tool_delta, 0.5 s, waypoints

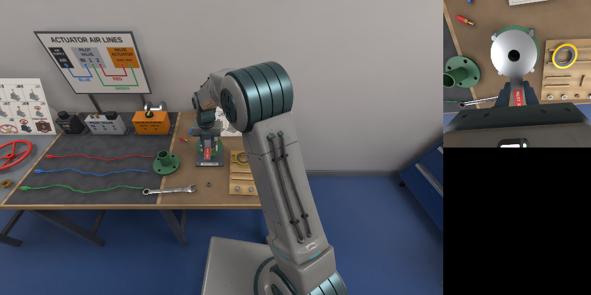R -59 588 532, -1 100 0, 100 1 0, 28. Base. Camera 740, 0 75 66, 100 0 0

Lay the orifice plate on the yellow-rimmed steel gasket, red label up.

R501501506500500500473 B500500500
